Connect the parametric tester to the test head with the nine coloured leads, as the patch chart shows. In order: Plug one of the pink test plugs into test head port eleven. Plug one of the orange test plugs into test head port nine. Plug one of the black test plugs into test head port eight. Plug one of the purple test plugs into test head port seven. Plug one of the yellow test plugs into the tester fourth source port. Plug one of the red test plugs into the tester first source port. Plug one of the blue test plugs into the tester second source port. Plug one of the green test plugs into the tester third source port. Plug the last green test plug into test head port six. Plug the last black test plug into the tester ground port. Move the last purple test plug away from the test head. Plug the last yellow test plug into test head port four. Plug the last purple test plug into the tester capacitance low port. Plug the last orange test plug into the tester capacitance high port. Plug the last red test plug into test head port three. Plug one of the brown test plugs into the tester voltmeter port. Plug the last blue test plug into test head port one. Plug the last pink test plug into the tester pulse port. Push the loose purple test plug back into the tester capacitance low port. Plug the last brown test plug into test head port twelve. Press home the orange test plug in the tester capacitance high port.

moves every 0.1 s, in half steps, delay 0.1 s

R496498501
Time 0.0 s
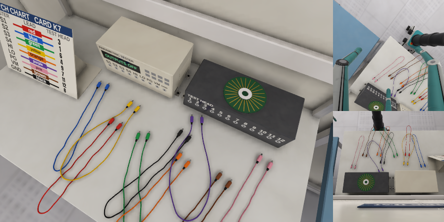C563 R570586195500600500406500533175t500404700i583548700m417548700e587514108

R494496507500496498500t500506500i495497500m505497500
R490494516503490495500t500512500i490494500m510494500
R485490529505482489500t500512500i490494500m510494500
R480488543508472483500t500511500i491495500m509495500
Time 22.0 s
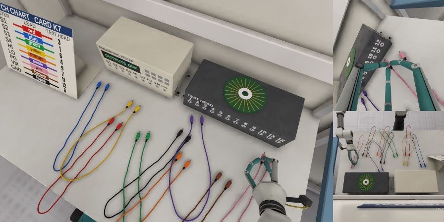C563 R584666283534561572474580445008t500492698i511505699m489505699e530609147

R527494562495508503500t500502499e523548571
R528492558496506501500m513496495
R522494548
R515494534i487497496
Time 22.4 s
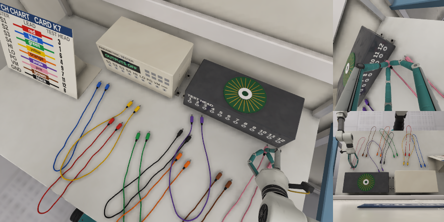C563 R589666291536563569470578445008t500493698i511505699m489505699e533616157

R511496525500502500500m512497496
R506498518t500501500
R505498513m513497496
R503500513
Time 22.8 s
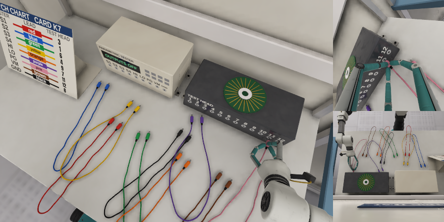C563 R591666296537563568470577444008t500493698i511505699m489505699e534619163

R502498511
R502498511t500502500i485497495m514496495
Rt500503499i483495494m516494494
Rt500504499i482494493m517493493
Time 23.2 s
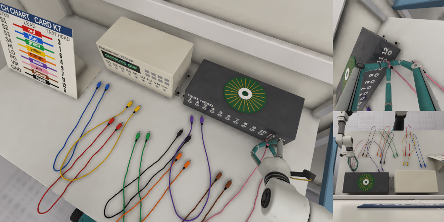C563 R592666298537563568470577444007t500494698i511505699m490506699e535620164

Rt500503499m517492493
Rt500502499i483494493
hold
R497496505t500507497i475490489m524489489
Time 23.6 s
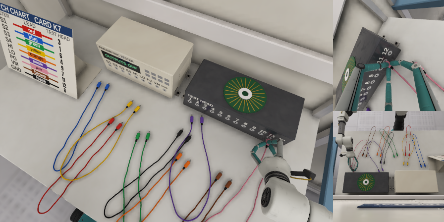C563 R592666298537563568470577444007t500495697i510506699m490506699e535620165

R498496508t500508497i473489488m526488488
R500494510
R501494513
R503494515i473490488m525489489
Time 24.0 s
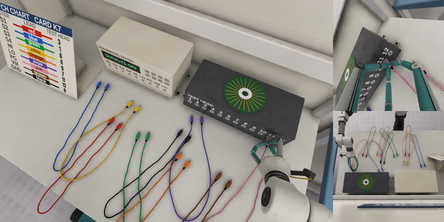C563 R592666298537563568470577444005t500496696i510506699m490506698e535620165

R502496517i474490488
R502496519t500506498i474490489
R504496519t500505499
Rt500503499
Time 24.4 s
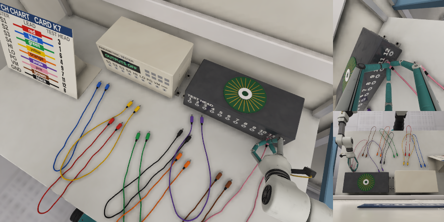C563 R593666300537563568470577444003t500499695i510506698m490505698e535621166

Ri474491489m527493489
hold
Rt500501500i474491489m528494489
Rt500500501
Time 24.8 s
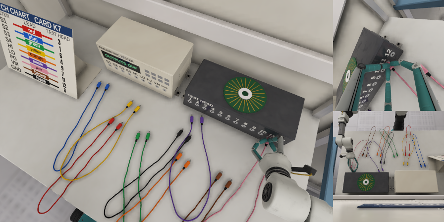C563 R593666301537563568470577444002t500499695i510506698m490504698e535622168

Rm528495489
Ri480493492m520494492
R498498502i493498498m507499498
R494496499t500500499i501500500m499500500
R492488492t500499499i501501500m499501500
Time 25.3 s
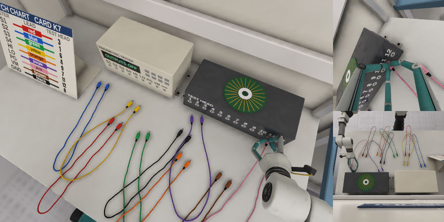C563 R593666301537563568470577444004t500499696i510506699m489504698e535622168

R491480488t500497500i501501500m499501500
R491480488i501501500m499501500e500482490
Rt500497501i501501500m498501500e501478494
Rt500493501m499501500e502474498
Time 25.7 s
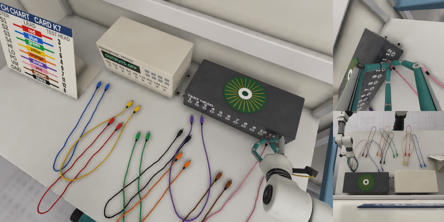C563 R592664299537563568470578445008t500496696i512507699m487505698e535620166

Rt500491502m499502500e503474503
R496496499t500491503m500502501e503474503
Rt500494502i501500500m499502501e502476500
Re503476505
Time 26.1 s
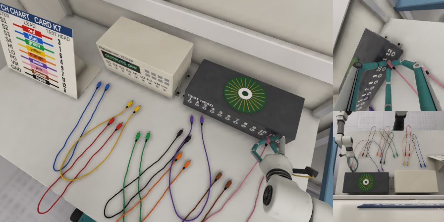C563 R592663299537563568470578445017t500486698i513508699m486508699e535615165

Rt500498501i501500501
Re502476502
hold
Re503474507
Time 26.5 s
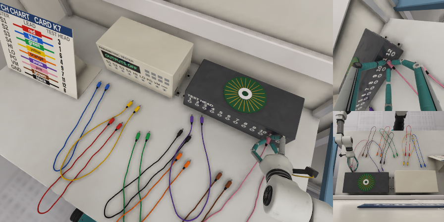C563 R592664299537563568470578445020t500484700i515508700m486508699e535612165

hold
Re501474504
hold
Re503472507
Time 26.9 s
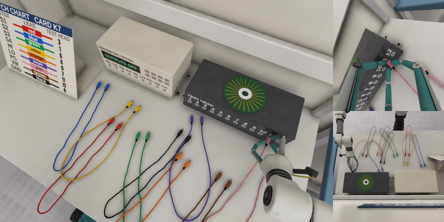C563 R592664299537563568470578445020t500484700i514508700m486508699e536608165

R493492494t500496500i503502500m496502500
R489476485t500492500i506504500m493504500
R472464471t500493500
R442462460498504500500
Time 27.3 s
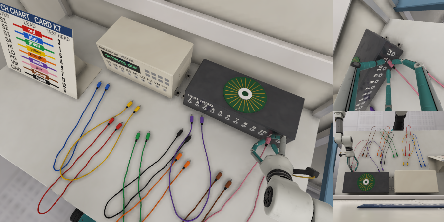C563 R592662298537563568470578445031t500478700i518511700m481511699e535604165

R407468456498506502500
R382480459498508502500
R368488459496510501500
R361494460496510501500
